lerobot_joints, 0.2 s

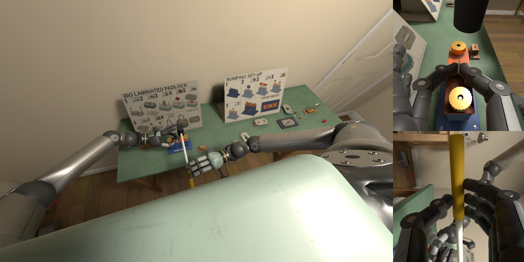R joints 32 64 -88 117 -12 37 21, 266 -38 1026, -12 99 -8, -11 7 99, 12, tips 0 -16 145, 23 15 146, 0 14 146, -23 13 146. L joints 41 37 -70 80 -41 31 112, 484 -7 952, -7 -94 -34, -100 9 -4, 0, tips 0 8 144, 23 -79 145, 0 -5 146, -23 -78 145. Torso joints 890. Base. Head -16 58. Camera 120 -20 1601, 50 -15 -85, -28 -96 0
{"right_j1.pos": 32.5, "right_j2.pos": 63.8, "right_j3.pos": -88.3, "right_j4.pos": 116.6, "right_j5.pos": -11.6, "right_j6.pos": 36.8, "right_j7.pos": 21.0, "right_grip.pos": 10, "right_thumb_x.pos": 0.0, "right_thumb_y.pos": -15.5, "right_thumb_z.pos": 144.6, "right_index_x.pos": 23.0, "right_index_y.pos": 14.5, "right_index_z.pos": 145.7, "right_middle_x.pos": 0.0, "right_middle_y.pos": 14.3, "right_middle_z.pos": 146.2, "right_ring_x.pos": -23.0, "right_ring_y.pos": 12.5, "right_ring_z.pos": 145.6, "left_j1.pos": 41.2, "left_j2.pos": 36.9, "left_j3.pos": -70.0, "left_j4.pos": 80.3, "left_j5.pos": -40.6, "left_j6.pos": 31.0, "left_j7.pos": 112.2, "left_grip.pos": 0, "left_thumb_x.pos": 0.0, "left_thumb_y.pos": 7.7, "left_thumb_z.pos": 144.1, "left_index_x.pos": 23.0, "left_index_y.pos": -78.6, "left_index_z.pos": 144.9, "left_middle_x.pos": 0.0, "left_middle_y.pos": -5.3, "left_middle_z.pos": 146.2, "left_ring_x.pos": -23.0, "left_ring_y.pos": -78.4, "left_ring_z.pos": 144.8, "t1.pos": 889.8, "forward.pos": 0.0, "left.pos": 0.0, "turn_left.pos": 0.0, "pan.pos": -16.4, "tilt.pos": 58.5}

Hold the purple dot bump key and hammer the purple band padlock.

{"right_j1.pos": 32.4, "right_j2.pos": 65.9, "right_j3.pos": -88.3, "right_j4.pos": 116.5, "right_j5.pos": -11.9, "right_j6.pos": 38.8, "right_j7.pos": 20.1, "right_grip.pos": 0, "right_thumb_x.pos": 0.0, "right_thumb_y.pos": 5.9, "right_thumb_z.pos": 135.0, "right_index_x.pos": 23.0, "right_index_y.pos": 4.2, "right_index_z.pos": 142.2, "right_middle_x.pos": 0.0, "right_middle_y.pos": 3.7, "right_middle_z.pos": 142.6, "right_ring_x.pos": -23.0, "right_ring_y.pos": 1.0, "right_ring_z.pos": 141.0, "left_j1.pos": 41.2, "left_j2.pos": 37.0, "left_j3.pos": -70.0, "left_j4.pos": 80.3, "left_j5.pos": -40.6, "left_j6.pos": 31.0, "left_j7.pos": 112.2, "left_grip.pos": 0, "left_thumb_x.pos": 0.0, "left_thumb_y.pos": -14.9, "left_thumb_z.pos": 130.8, "left_index_x.pos": 23.0, "left_index_y.pos": -79.4, "left_index_z.pos": 144.2, "left_middle_x.pos": 0.0, "left_middle_y.pos": 25.0, "left_middle_z.pos": 126.8, "left_ring_x.pos": -23.0, "left_ring_y.pos": -78.4, "left_ring_z.pos": 144.7, "t1.pos": 889.8, "forward.pos": 0.1, "left.pos": 0.1, "turn_left.pos": 0.0, "pan.pos": -16.2, "tilt.pos": 58.4}
